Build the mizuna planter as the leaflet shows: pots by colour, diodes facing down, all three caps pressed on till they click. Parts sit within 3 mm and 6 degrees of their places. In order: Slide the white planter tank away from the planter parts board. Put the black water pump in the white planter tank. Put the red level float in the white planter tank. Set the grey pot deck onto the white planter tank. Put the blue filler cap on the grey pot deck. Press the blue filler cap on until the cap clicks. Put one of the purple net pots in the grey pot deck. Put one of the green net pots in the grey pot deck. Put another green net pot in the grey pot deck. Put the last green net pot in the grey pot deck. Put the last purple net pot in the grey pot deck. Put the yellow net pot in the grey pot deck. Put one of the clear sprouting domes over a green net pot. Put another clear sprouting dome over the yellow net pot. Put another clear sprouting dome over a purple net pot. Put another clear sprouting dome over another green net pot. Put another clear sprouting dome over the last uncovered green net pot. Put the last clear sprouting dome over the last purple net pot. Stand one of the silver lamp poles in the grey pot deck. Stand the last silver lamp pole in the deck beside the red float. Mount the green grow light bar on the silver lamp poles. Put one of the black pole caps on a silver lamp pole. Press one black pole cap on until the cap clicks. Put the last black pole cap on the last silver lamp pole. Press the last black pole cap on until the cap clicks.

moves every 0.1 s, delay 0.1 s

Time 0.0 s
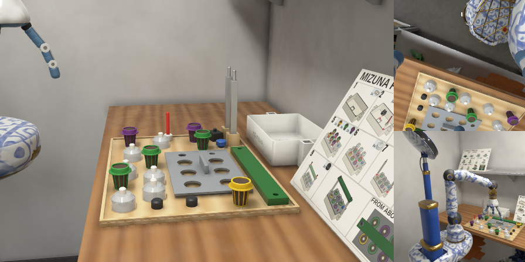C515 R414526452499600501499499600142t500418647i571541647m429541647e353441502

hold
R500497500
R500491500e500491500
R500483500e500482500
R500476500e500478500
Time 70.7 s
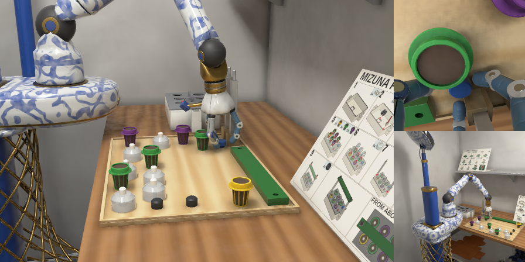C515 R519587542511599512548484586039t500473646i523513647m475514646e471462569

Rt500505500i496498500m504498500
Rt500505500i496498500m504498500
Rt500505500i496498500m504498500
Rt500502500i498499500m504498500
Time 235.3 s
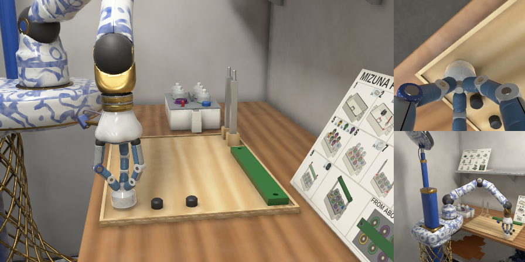C515 R465578448501600499586500551010t500487646i511507645m489507646e452469516

R506481540i494496497m508494496
R507482547t500507496i493496496m509493495e501473538
R508483551
R508485553
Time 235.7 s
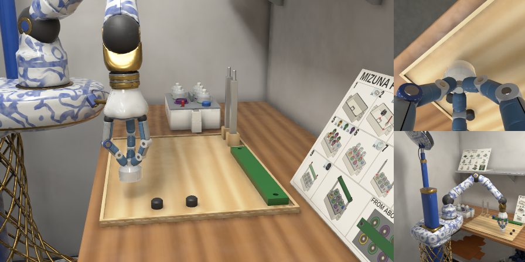C515 R467570464502600498586500551009t500487646i511506645m489506646e452458528

R507486553m508493495
R507487553
R508487553e491483539
R508488553501500501500
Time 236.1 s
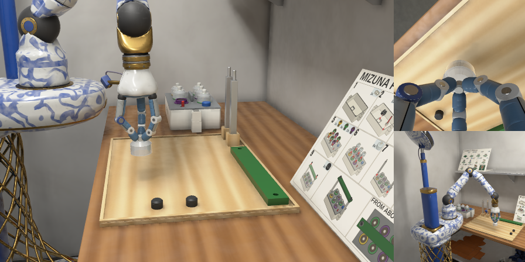C515 R470564486502600498586500551009t500487646i511506645m489506646e449447545

R508489554
R508489554
R508490554502500501500
R508490554e484490532
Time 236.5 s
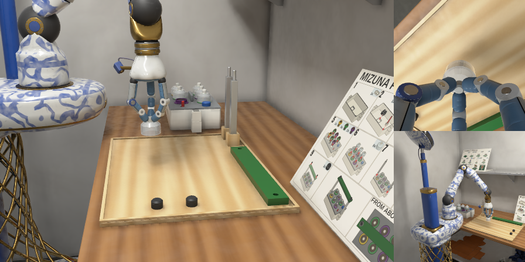C515 R473559509501600498586500551009t500487646i511506645m489506646e442440561

R508491553
R508491554
R507491554
R507491553
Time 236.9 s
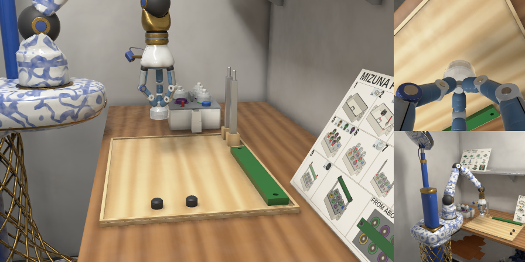C515 R477555532500600499586500551009t500487646i511506645m489506646e434435574

R508492553e484498524
R508493554
R508493554501500501500i494496497m508493495
R507494553
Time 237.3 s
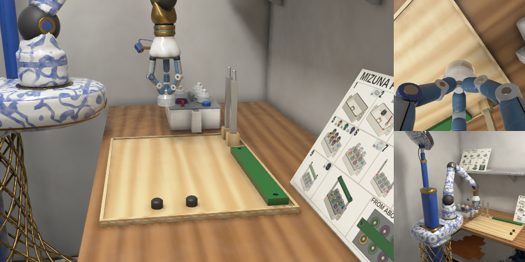C515 R480551555500600498586501551009t500487646i511506645m489506646e426434584

R507495553
R508495554e490505521
R508495554e492507522
R508497554e494509521
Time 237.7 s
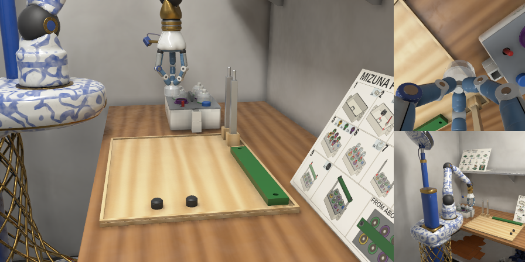C515 R483549578499600499586501551009t500487646i511506645m489506646e421435593

R508499553502500500500e496510521
R507500551
R506503544501500500500
R505506534
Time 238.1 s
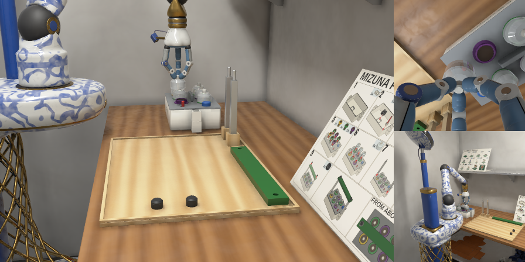C515 R486548601499600499586501551009t500487646i511506645m489506646e420440603

R504508522
R502509513
R500506506
R500502501
